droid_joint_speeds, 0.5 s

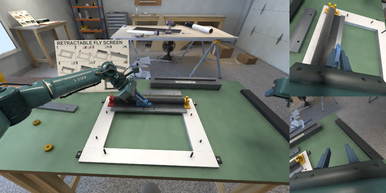R joints 33 84 -19 130 -129 83 64, 455 -420 201, 69 -32 -65, -42 -91 1, 44. L joints 81 29 -85 72 -62 60 -58, 560 26 73, 0 -69 -72, -100 0 0, 15. Torso joints 366. Base. Head 2 38. Camera 116 3 447, 79 3 -61, 4 -100 0

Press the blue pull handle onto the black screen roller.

[0.00, 0.00, 0.00, 0.00, 0.00, 0.00, 0.00, 0.60, -0.03, -0.11, -0.03, -0.06, -0.05, -0.05, 0.03, 1.00, 0.000, 0.000, 0.000, 0.000, 0.00, 0.00]
